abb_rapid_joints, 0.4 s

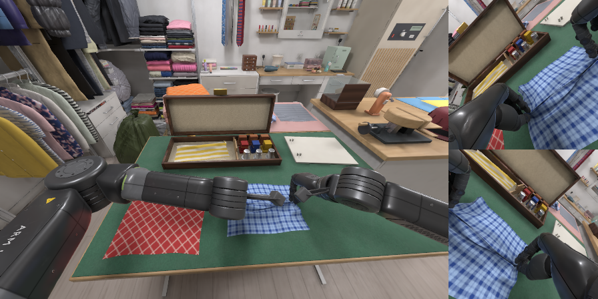R joints 67 73 -60 134 52 -73 56, 437 -260 825, 0 0 -100, 99 10 0, 0, tips 14 40 125, 24 48 125, 6 52 125, -10 41 57, -21 41 52. L joints 92 13 -89 116 46 -97 94, 433 -51 825, 0 0 -100, -99 11 0, 0, tips 15 -39 125, 23 -51 126, 2 -47 125, -10 -43 56, -22 -42 51. Torso joints 179. Base. Head -3 30. Camera 169 -7 1270, 77 -4 -64, -5 -100 1
T_ROB_R: MoveAbsJ [67.0,72.8,-60.2,134.0,52.4,-72.9,55.7], vmax, fine, tool0;
T_ROB_R: g_MoveTo 0.0;
T_ROB_R: Set_thumb [14.1,39.8,124.9];
T_ROB_R: Set_index [24.5,48.1,125.0];
T_ROB_R: Set_middle [6.3,51.7,124.6];
T_ROB_R: Set_ring [-10.2,40.8,57.0];
T_ROB_R: Set_little [-21.5,40.9,51.6];
T_ROB_L: MoveAbsJ [92.2,12.6,-88.8,116.4,46.1,-96.8,94.2], vmax, fine, tool0;
T_ROB_L: g_MoveTo 0.0;
T_ROB_L: Set_thumb [14.8,-39.0,124.9];
T_ROB_L: Set_index [22.6,-51.5,125.6];
T_ROB_L: Set_middle [2.5,-47.3,125.1];
T_ROB_L: Set_ring [-9.7,-43.1,56.0];
T_ROB_L: Set_little [-21.7,-42.2,51.1];
Set_torso [178.8];
Set_base [0.0,0.0,0.0];
Set_head [-2.9,30.0];

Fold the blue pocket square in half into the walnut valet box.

T_ROB_R: MoveAbsJ [71.5,72.4,-56.8,134.2,58.9,-77.5,53.9], vmax, fine, tool0;
T_ROB_R: g_MoveTo 0.4;
T_ROB_R: Set_thumb [17.4,62.6,115.8];
T_ROB_R: Set_index [20.2,37.3,120.4];
T_ROB_R: Set_middle [5.4,43.2,120.2];
T_ROB_R: Set_ring [-10.2,42.8,56.0];
T_ROB_R: Set_little [-21.5,41.9,50.6];
T_ROB_L: MoveAbsJ [95.1,12.4,-84.5,116.5,50.5,-99.4,92.4], vmax, fine, tool0;
T_ROB_L: Set_thumb [17.4,-62.3,115.4];
T_ROB_L: Set_index [20.5,-41.1,121.4];
T_ROB_L: Set_middle [5.4,-37.7,119.3];
T_ROB_L: Set_ring [-9.8,-43.3,55.7];
T_ROB_L: Set_little [-21.4,-42.2,51.1];
Set_base [0.0,0.1,0.0];
